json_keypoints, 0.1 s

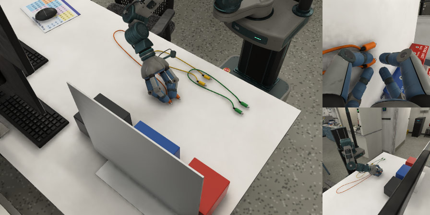R 666 12 28, 20 76 -62, 79 24 56, 25, tips 0 -22 158, 22 0 157, 0 22 158, -22 0 157. Camera 1213 536 994, -41 -42 -81, -68 73 -4
{"arm": {"points": [641.5, -79.5, 101.9, 647.7, 6.5, 15.4, 683.4, 17.5, 40.7], "thumb": [0.0, -22.1, 157.6], "index": [21.6, 0.0, 157.4], "middle": [0.0, 22.0, 157.7], "ring": [-21.6, 0.0, 157.4]}}

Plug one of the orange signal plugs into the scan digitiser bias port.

{"arm": {"points": [641.7, -79.5, 97.0, 648.0, 6.3, 10.3, 684.0, 17.4, 35.8], "thumb": [0.0, -22.2, 157.8], "index": [22.0, 0.0, 157.6], "middle": [0.0, 22.3, 157.8], "ring": [-21.9, 0.0, 157.6]}}
